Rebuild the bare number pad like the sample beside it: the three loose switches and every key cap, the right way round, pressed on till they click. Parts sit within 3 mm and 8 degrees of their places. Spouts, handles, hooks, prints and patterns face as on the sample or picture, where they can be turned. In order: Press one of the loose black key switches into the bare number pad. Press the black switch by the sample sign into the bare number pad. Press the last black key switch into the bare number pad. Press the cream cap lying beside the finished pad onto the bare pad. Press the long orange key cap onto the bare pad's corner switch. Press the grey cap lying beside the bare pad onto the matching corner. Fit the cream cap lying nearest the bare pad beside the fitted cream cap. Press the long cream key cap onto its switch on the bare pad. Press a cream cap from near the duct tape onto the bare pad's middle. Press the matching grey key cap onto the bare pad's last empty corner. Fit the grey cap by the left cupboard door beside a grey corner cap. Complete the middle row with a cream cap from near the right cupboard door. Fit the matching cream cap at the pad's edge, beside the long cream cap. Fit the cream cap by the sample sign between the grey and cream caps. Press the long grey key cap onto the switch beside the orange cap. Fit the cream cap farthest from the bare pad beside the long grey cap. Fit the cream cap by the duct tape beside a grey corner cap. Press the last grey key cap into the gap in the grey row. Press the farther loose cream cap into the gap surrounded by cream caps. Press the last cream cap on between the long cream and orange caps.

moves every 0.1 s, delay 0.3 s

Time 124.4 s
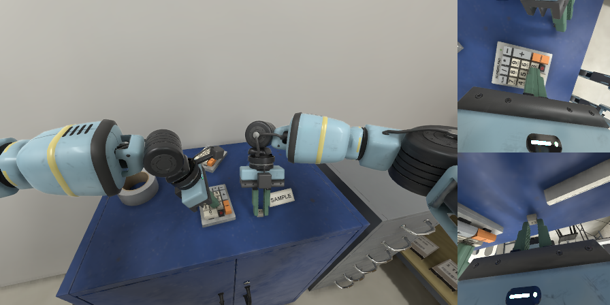C538 R522606313502586449600500504017e586546302 L491599318540591511527500404000e399540281

R499493501500502500500 L499500500499500501535
R494486500502509499500 L495486500499500502500
R487481499504516498500 L489471500499500503500
R481481499506524498500 L472464498499500506500e487476489
R477486499506530499500e508485496 L455468496498500510500e480475485
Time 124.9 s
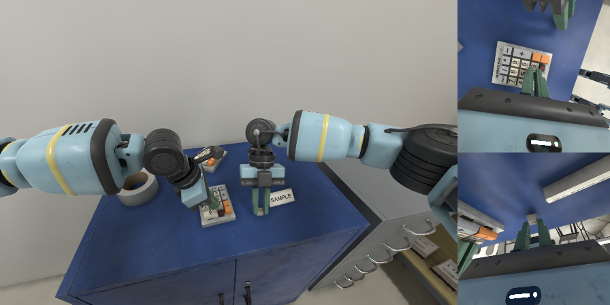C538 R521603313499586450600500498017e587544301 L490597318538592510526500404019e398539281

R475489499505533500500 L444476495496500513500e479479482
R475492500504534500500 L440485495496500514500e478486481
R475497500501534501500e504494498 L437493496496500514500e478491480
R475497500500534503500 L439496496496500514500e480493481
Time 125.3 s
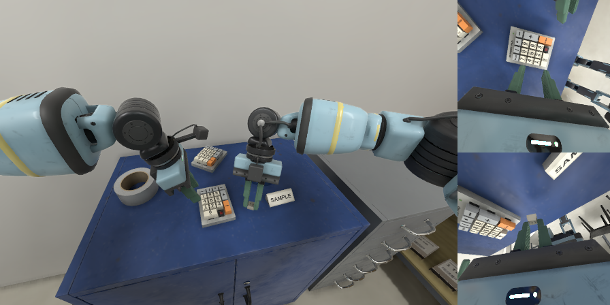C538 R511596313483591461591499458017e590538300 L474583317526596507526500404035e391530275

R475500499498534505500 L446501495496500513500e484496484
R476498499497532506500 L457500497497500511500
R480502499496527505500 L472502498498500507500
R483502500496522505500 L486501499499500504500
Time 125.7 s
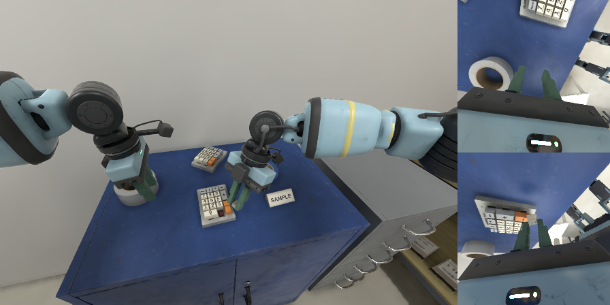C538 R500595313463590476558502419017e593536299 L448581315507600502526500403035e382527267

R489503500497514504500 L495501499
R495504500499507502500 L499500500
hold
R500501500500501500500
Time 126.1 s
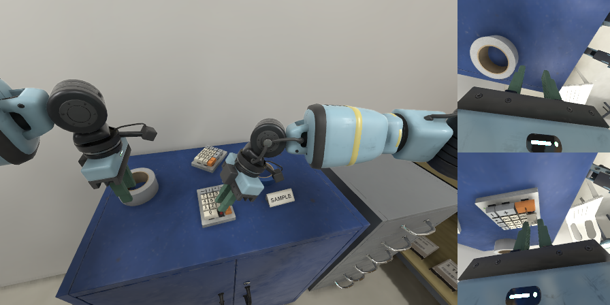C538 R493596312451586486528500404017e593535298 L440581314500600500526500403035e380527264

R500500500
hold
hold
hold
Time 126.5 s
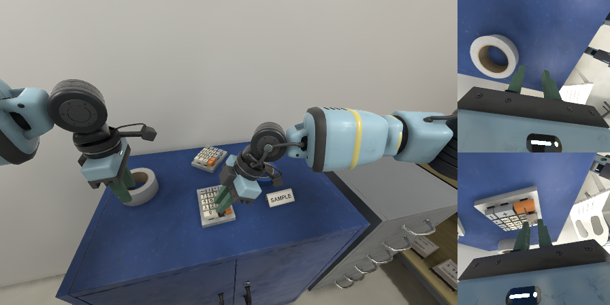C538 R493597312450586487526500404017e593535298 L440581314500600500526500403035e380526264

hold
R500500499
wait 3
R500503499500500499500
R499506499
R499507499500500499500
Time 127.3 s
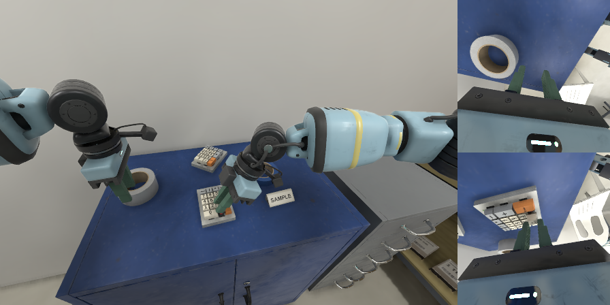C538 R493597312450586487526500404017e593535298 L440581314500600500526500403035e380526264

R500507500
R500505500
R500503500500500500503
hold
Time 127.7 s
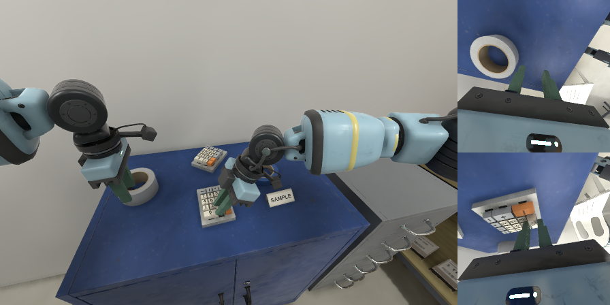C538 R493600312451586486526500404017e592536299 L440581314500600500526500403035e380526264

R500500500
R500497500
R500495500500500500480
hold
